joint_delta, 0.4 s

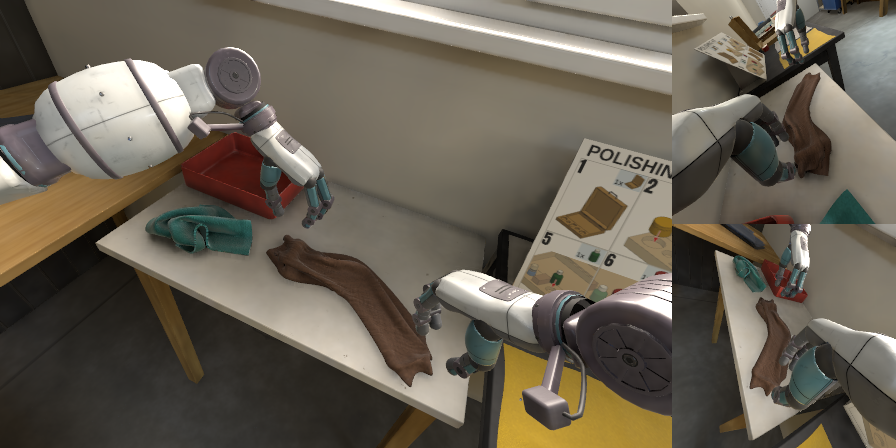R joints 90 69 -93 114 72 -34 0, 616 -250 100, 2 2 -100, 66 75 3, 42, tips 21 27 153, 30 89 155, 6 89 154. L joints 64 25 -39 82 74 -79 -51, 753 67 99, 1 -3 -100, -11 99 -3, 42, tips 21 -27 153, 30 -89 155, 6 -90 154. Torso joints 494. Base. Camera 335 -158 514, 70 23 -68, 40 -91 11

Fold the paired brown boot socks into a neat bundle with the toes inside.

R495476498479507504482506t500497500i500503500m500503500 L500500500498500500499501t500500500i500500500m500500500
